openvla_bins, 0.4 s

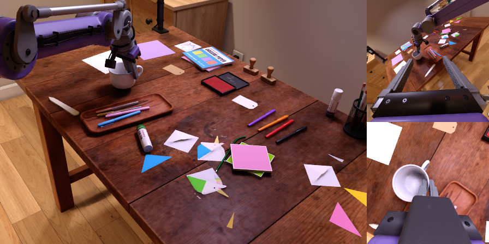R -164 -156 1146, 8 48 87, 89 36 -28, 6. L -524 -260 818, 88 26 39, 6 77 -64, 80. Camera 621, 6 -81 -58

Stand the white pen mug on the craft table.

127 140 138 130 127 131 0 128 128 128 128 128 128 255
